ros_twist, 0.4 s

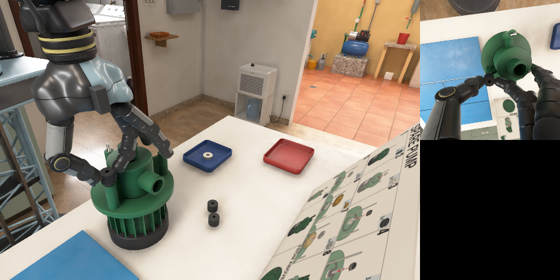R 626 -146 211, 2 7 -100, 43 90 7, 19, tips 0 -23 175, 30 95 176, 0 19 178, -30 98 175. Base. Camera 897 -411 467, -29 81 -51, 94 35 3

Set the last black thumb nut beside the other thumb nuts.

twist: {linear: {x: -0.001, y: 0.000, z: 0.006}, angular: {x: -0.04, y: -0.01, z: 1.78}}
gripper: {position: 0.004}
thumb: {thumb_x: 0.000, thumb_y: 0.000, thumb_z: 0.000}
index: {index_x: 0.000, index_y: 0.000, index_z: 0.000}
middle: {middle_x: 0.000, middle_y: 0.000, middle_z: 0.000}
ring: {ring_x: 0.000, ring_y: 0.000, ring_z: 0.000}
cmd_vel: {linear: {x: 0.000, y: 0.000}, angular: {z: 0.000}}
